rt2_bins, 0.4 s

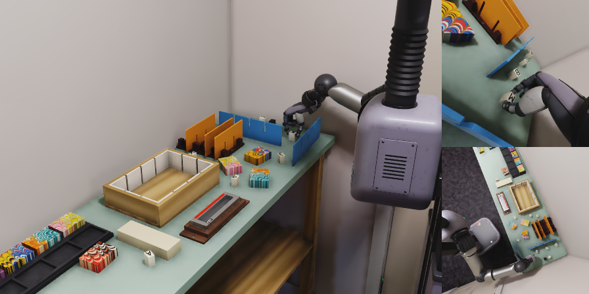R 347 -507 28, 0 0 -100, 96 -28 0, 10, tips 13 22 105, 13 54 106, 5 37 63, -9 34 55. Base. Camera 86 1042 734, 28 -85 -44, -95 -31 -1

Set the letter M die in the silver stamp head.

0 130 140 183 128 128 151 255 129 137 126 129 120 126 128 128 125 128 128 125 128 128 128
